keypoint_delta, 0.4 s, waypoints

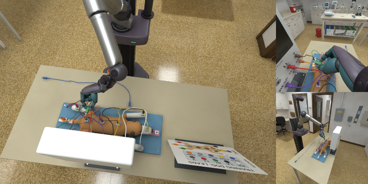R -192 780 293, -15 81 -57, -97 0 26, 1, tips 17 35 125, 16 58 126, 7 45 64, -10 43 56, -22 41 51. Base. Camera 1079, 5 90 44, 100 -5 0

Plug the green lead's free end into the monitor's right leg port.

R561510423508499499516499494t501513496i502489496m500500499r500500500l500500500 B500500500
